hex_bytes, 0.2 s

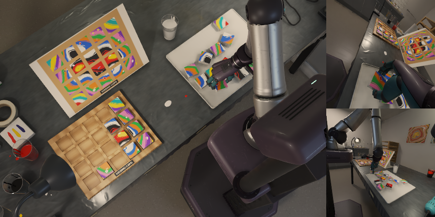R 231 1382 603, 0 100 1, -94 0 -33, 45, tips 15 16 124, 24 76 126, 7 76 125, -10 42 56, -22 42 51. Base. Camera 1448, 0 94 34, 100 0 0

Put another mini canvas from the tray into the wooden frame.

8D3A457D380480194CAF1800800800800800800800800800800800800800800800800800800
